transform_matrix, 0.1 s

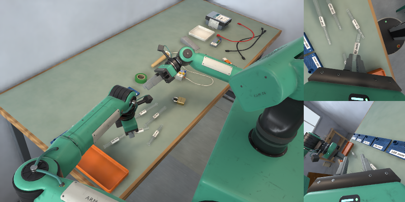R 493 -356 153, 41 82 -40, 57 -58 -59, 40. L 457 -164 72, -9 -19 -98, -73 68 -7, 13. Camera 143 459 900, 27 -68 -68, -89 -45 10
right matrix: 0.714 0.568 0.409 0.493 -0.010 -0.575 0.818 -0.356 0.700 -0.588 -0.405 0.153; gripper: 0.040
left matrix: -0.680 -0.727 -0.092 0.457 -0.704 0.683 -0.194 -0.164 0.204 -0.067 -0.977 0.072; gripper: 0.013

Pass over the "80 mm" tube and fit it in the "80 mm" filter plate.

right matrix: 0.714 0.568 0.409 0.492 -0.010 -0.575 0.818 -0.351 0.700 -0.588 -0.405 0.149
left matrix: -0.516 -0.850 -0.106 0.473 -0.779 0.517 -0.355 -0.189 0.357 -0.101 -0.929 0.077; gripper: 0.000
